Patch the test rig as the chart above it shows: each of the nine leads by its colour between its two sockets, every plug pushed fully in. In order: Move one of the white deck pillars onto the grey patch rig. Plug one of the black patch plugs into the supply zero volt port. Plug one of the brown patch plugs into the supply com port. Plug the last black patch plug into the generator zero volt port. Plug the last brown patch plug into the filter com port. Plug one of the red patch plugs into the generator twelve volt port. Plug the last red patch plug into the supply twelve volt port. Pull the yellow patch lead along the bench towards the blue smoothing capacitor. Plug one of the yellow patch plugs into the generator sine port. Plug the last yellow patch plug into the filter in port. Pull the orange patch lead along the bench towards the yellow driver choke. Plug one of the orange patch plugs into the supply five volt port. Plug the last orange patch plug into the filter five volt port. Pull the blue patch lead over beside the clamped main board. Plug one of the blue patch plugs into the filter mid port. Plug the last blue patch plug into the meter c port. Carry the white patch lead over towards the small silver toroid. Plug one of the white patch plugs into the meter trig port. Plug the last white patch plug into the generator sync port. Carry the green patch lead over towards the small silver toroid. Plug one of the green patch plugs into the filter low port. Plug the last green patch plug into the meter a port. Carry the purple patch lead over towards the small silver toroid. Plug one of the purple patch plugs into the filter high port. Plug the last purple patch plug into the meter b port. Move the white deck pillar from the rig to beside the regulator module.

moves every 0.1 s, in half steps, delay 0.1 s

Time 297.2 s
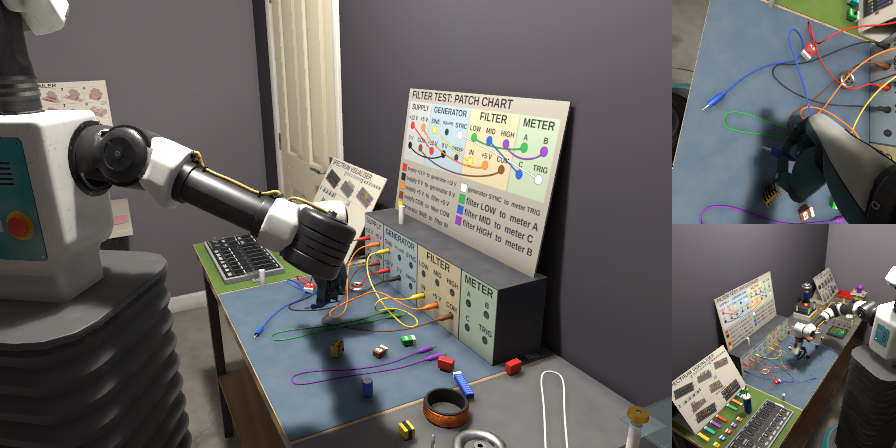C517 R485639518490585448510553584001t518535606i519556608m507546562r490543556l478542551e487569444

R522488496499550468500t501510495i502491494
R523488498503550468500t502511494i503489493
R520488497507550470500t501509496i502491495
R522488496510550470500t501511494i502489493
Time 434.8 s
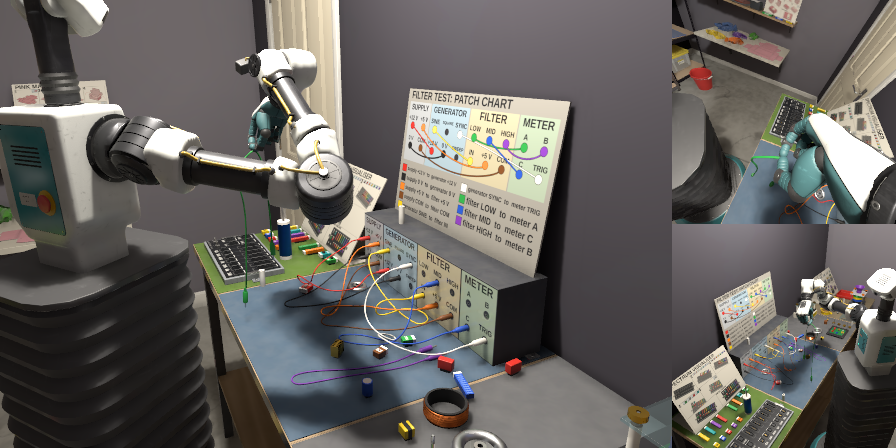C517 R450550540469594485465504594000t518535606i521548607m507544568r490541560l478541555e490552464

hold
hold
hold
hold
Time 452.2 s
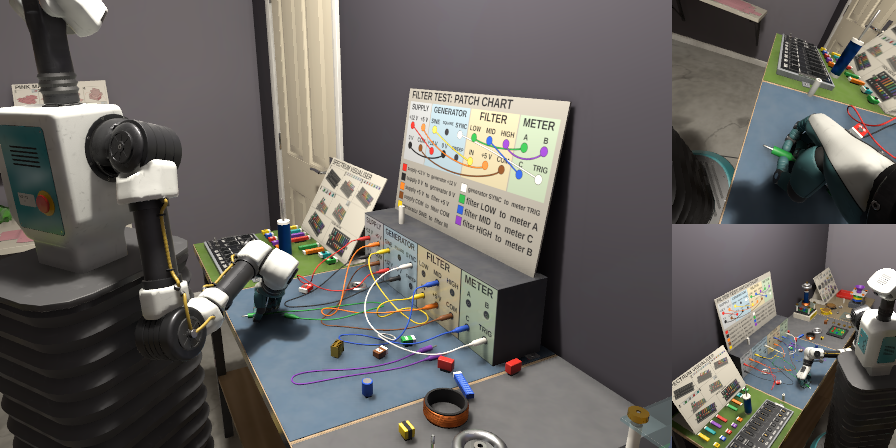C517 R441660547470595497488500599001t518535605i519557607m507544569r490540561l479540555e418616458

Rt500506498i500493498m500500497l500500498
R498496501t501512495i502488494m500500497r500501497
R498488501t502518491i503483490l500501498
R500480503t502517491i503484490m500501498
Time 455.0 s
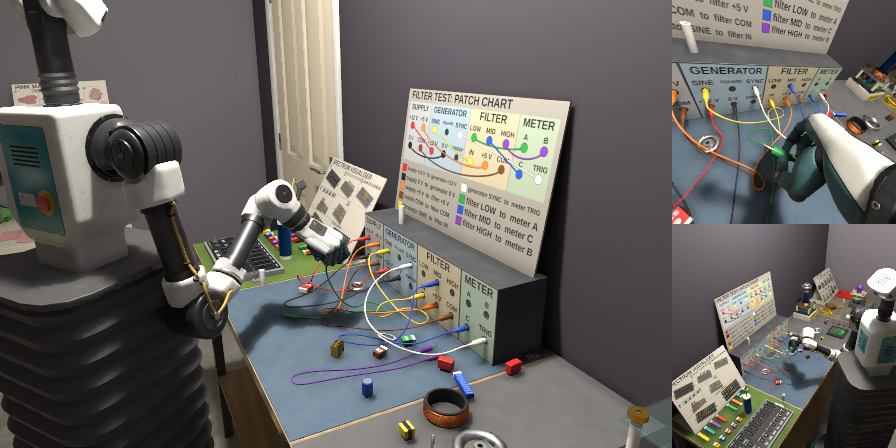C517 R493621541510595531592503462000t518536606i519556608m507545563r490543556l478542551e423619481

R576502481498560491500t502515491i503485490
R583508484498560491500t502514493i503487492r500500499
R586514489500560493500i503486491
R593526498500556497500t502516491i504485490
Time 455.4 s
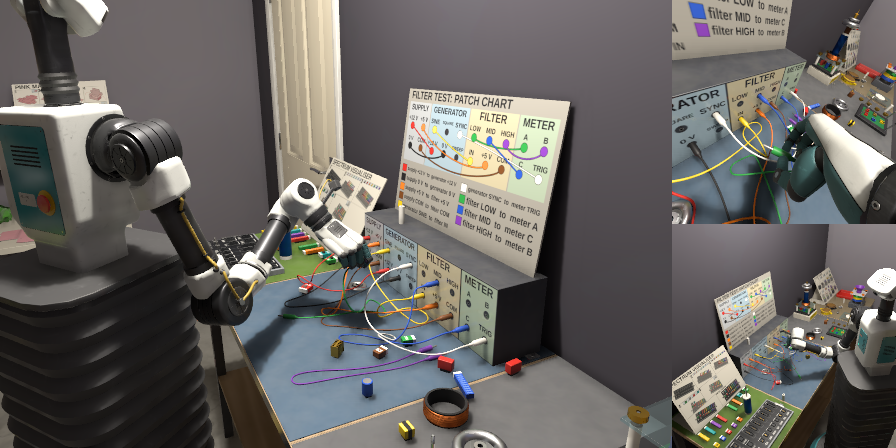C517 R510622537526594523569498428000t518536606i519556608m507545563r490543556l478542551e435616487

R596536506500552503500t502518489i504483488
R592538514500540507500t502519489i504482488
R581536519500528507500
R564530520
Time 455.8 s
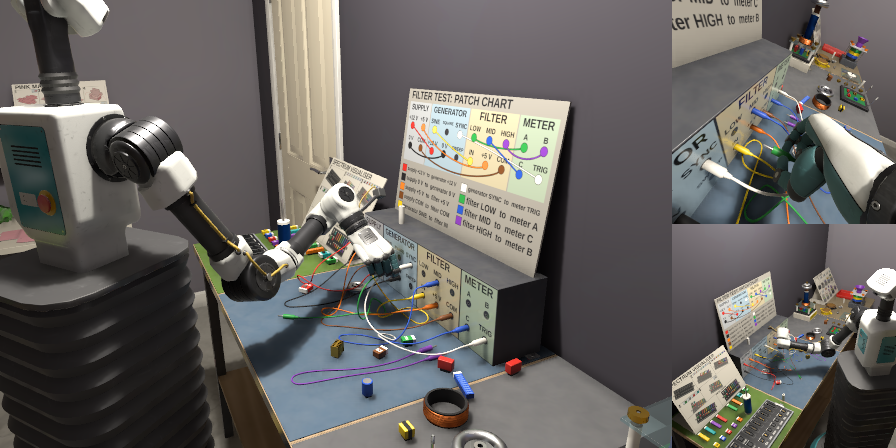C517 R529630538529595513542500409000t518536606i519556608m507545563r490543555l478542551e449608498

R545522517
R524510509500498500500
hold
Rt502517490i504483489
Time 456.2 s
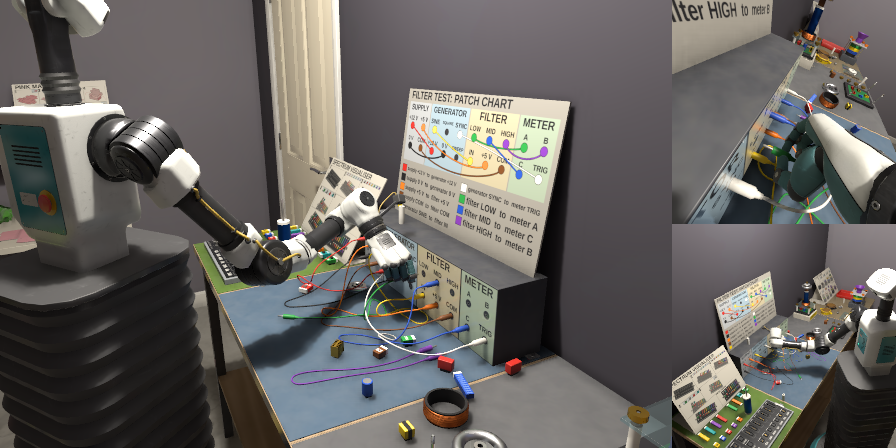C517 R538634541528595512539500408000t518536606i519556608m507545563r490543555l478542551e455603505

Rt502513493i503487492m500500499
Rt501508496i502491495r500501499l500500499
Rr500501500
Rl501500500
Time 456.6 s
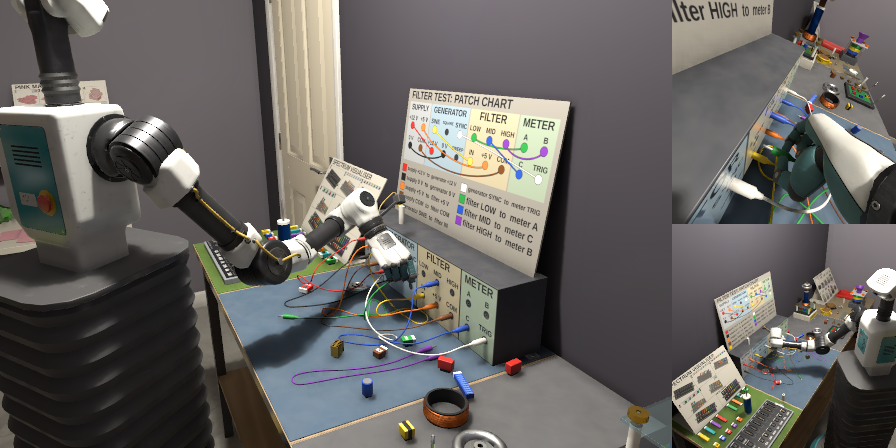C517 R538634541529595512540500408000t518535606i519556608m507545562r490543555l478542550e455603505

R496494498m500500501l500500501
hold
hold
R496496498
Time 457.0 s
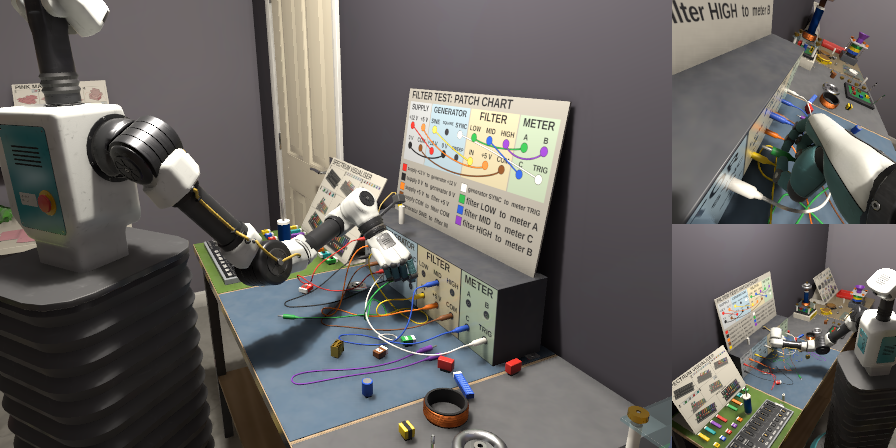C517 R537634541528595512540500408001t518535606i519556608m507545563r490544556l478542551e455603505

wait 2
R500496500
R506496501
R508496501
R508498501
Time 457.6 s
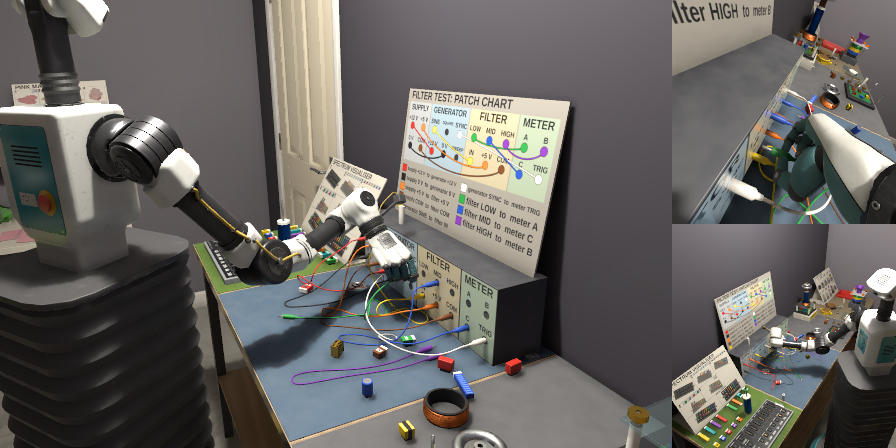C517 R538634541528595512540500408001t518535606i519556608m507545563r490544556l478542551e455603505

R508498501
R507496502
R505494504
R502496503
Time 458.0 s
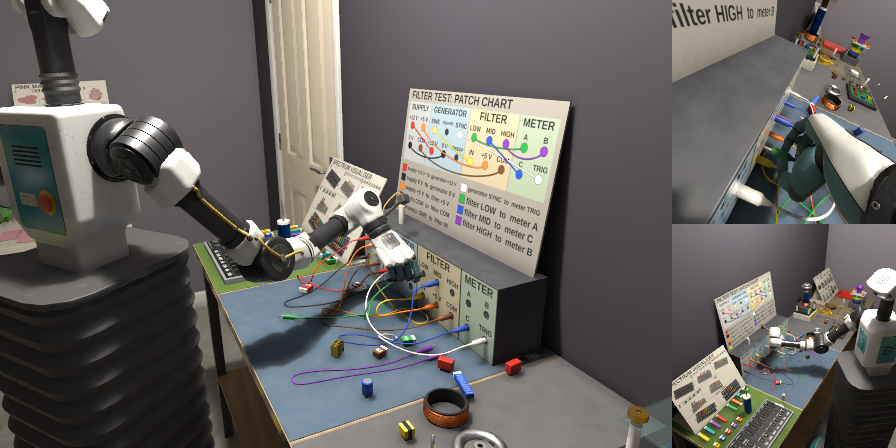C517 R540634542528595512540500408001t518535606i519556608m507545563r490544556l478542551e456601506

R501496502500502500500
R501494502500504503500
R501494502500504503500
R501494504498504504500
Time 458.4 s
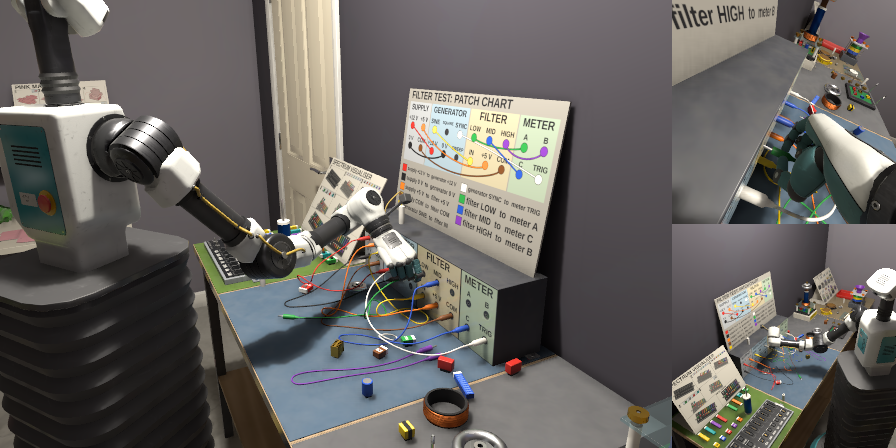C517 R541634542528595512538500408001t518535606i519556608m507545563r490544556l478542551e457600508

R501496504498504504500
R501494504r500499500l501500500
R501494502500502500500t502511494i502489493
R500496500500502500500t502513493i502487492
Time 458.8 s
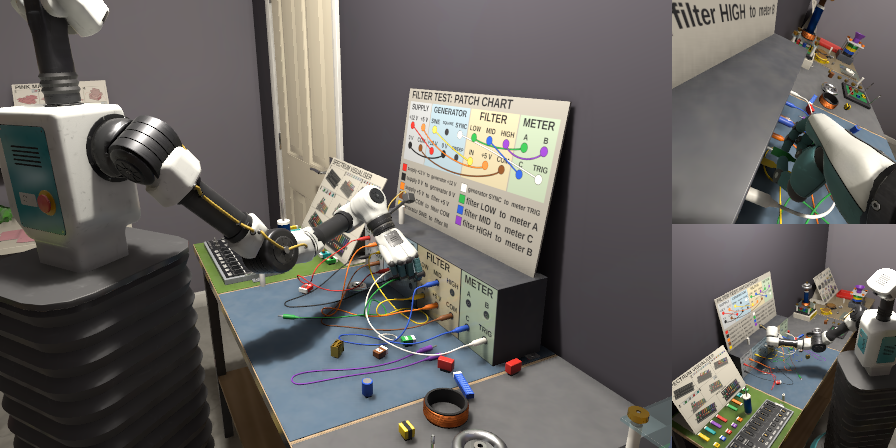C517 R541634542526596510536500407001t518535606i519556608m507545563r490543556l478542551e458598510

Rt502515492i503486491
R500496500t503517490i504484489
Rt503519489i504483488
hold
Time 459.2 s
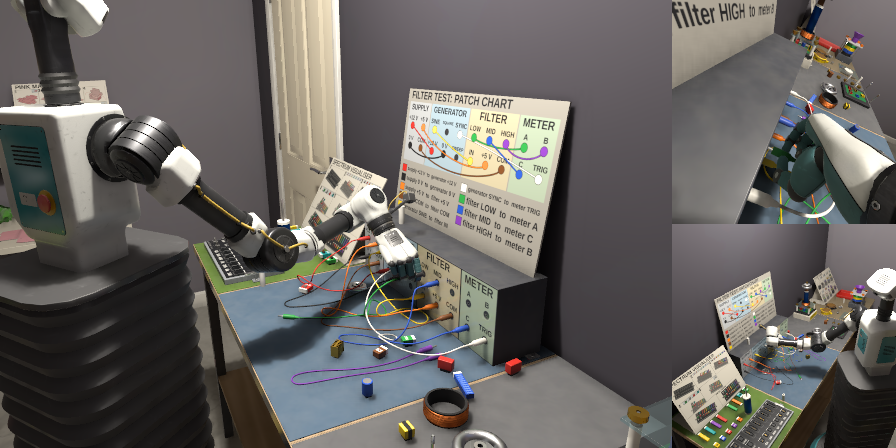C517 R541634543526596510535500406000t518535606i519556608m507545563r490543556l478542551e458598511

R504496502
R505494504
R509494506
R512494506
R512494506
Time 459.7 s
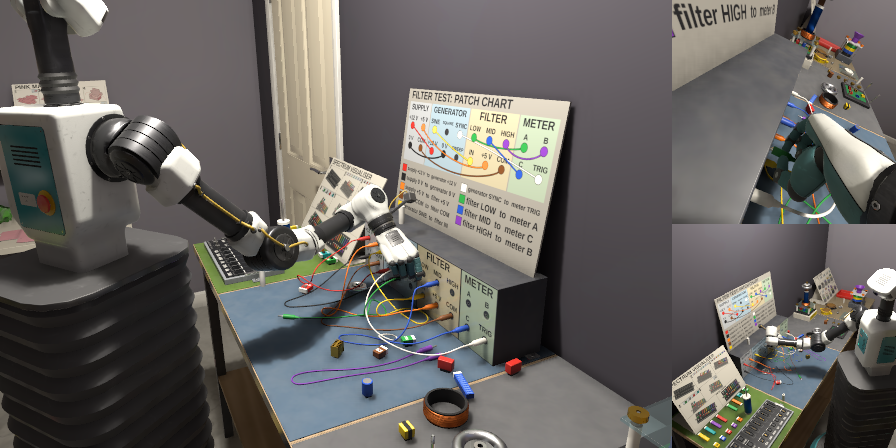C517 R542634543525596510535500406000t518536606i519556608m507545563r490543556l478542551e459597512

R513494508
R516494511
R518494511
R518494511
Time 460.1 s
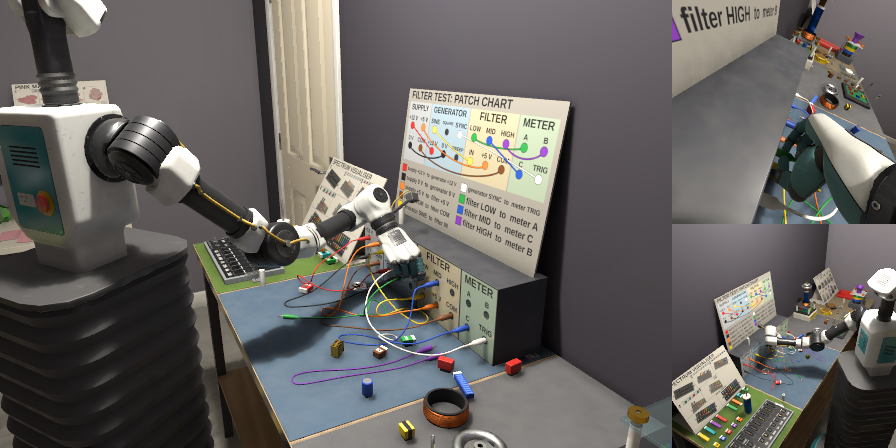C517 R543634543525596509535500406000t517536606i519556608m507545563r490543556l478542551e460595513

R518494511t503518489i504482487
R514494509
R513494508
R510492507
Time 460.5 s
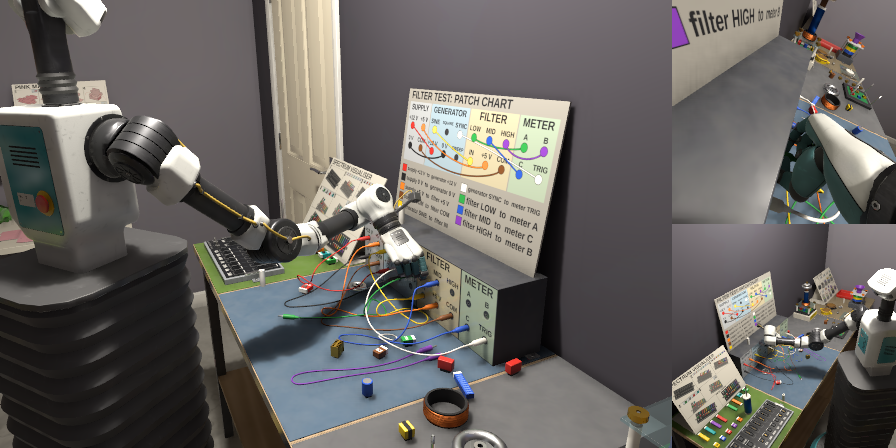C517 R545634544525596509535500406000t515536605i519557608m507545563r490543556l478542551e460594515

hold
hold
R509494508
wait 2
R502494503500500500500t504512494i503487493
R497496500t501503499i501496499
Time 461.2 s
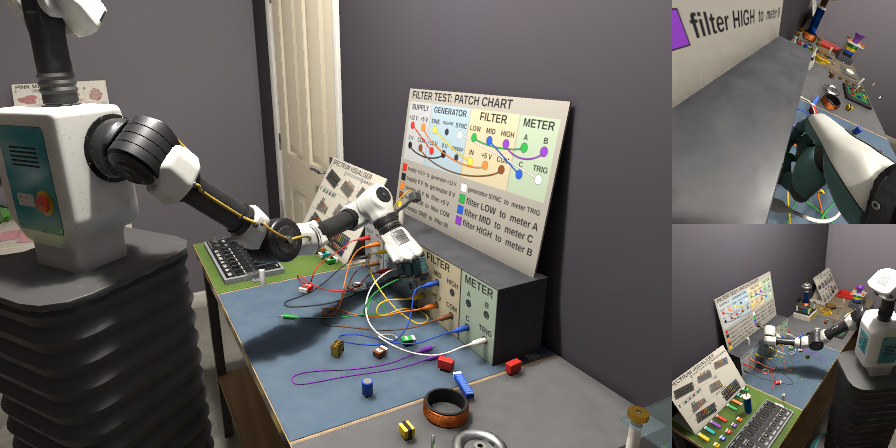C517 R545634544526596509535500406000t514537605i519557608m507545563r490543556l478542551e461594515

R494496499t500498500i500501500
Rt500496500i500504500
Rt500494500i499508499m500500501r500500501l500500501
R494494499t502492501i499508499m500499505r500498504l500498504
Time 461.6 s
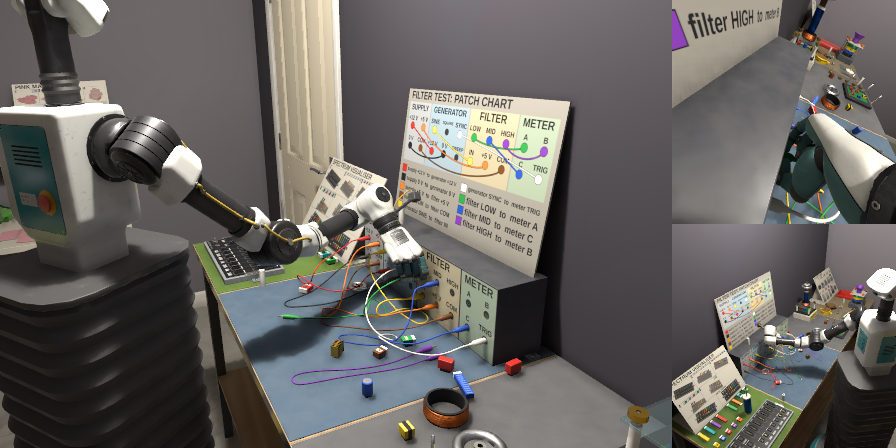C517 R545634544526596510535500406003t514534605i518559608m507545563r490543556l478542551e460595514

R493486498t502496501m500498507r500499503l500499503
R489480496t503499501i500501500m500498507r500498506l501498505
R476470495501488502500m500500506r500499505
R456464495502474503500t501501500m500500505r500500504l500500503
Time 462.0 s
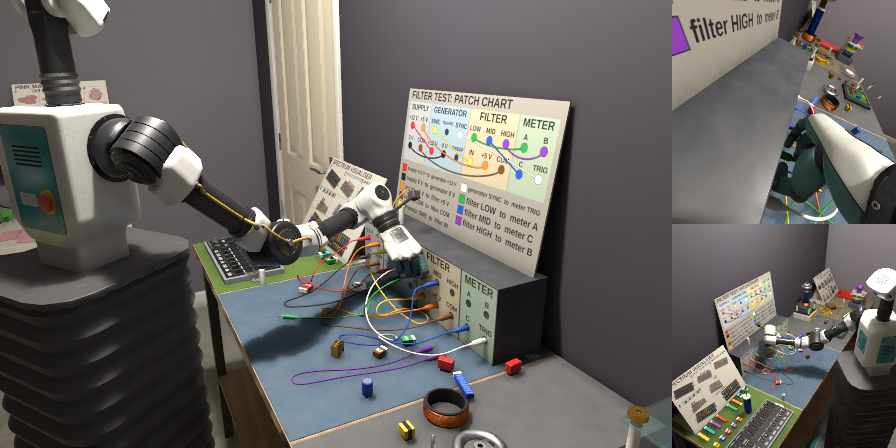C517 R544632544526596510535500406012t516528606i517566608m507543569r490541560l478540554e460595513

R443470497502458503500r500500502l500500503
R437482499502446503500r500500502l500500502
R438494501501438502500l501499502
R438496501503436500500r500500502
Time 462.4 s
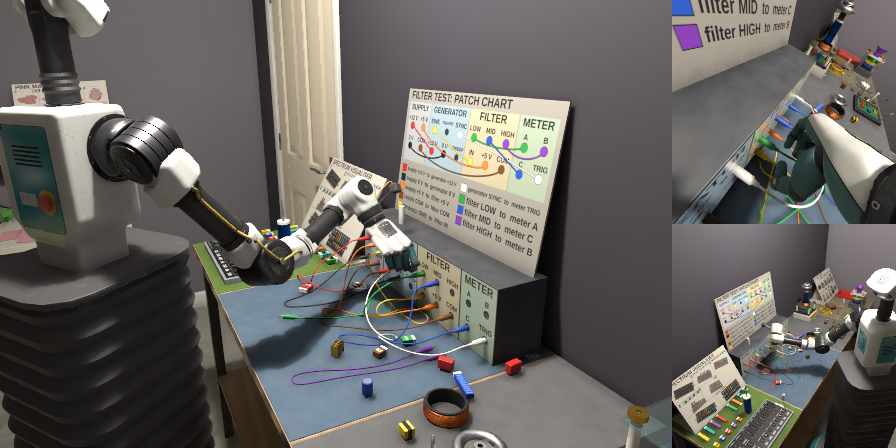C517 R535627544520596517557502418010t517529606i518565608m507543574r490541564l478540558e455604502

R440496500502436499500
R440496500502436496500
R440496500502438496500
R441496501502438496500
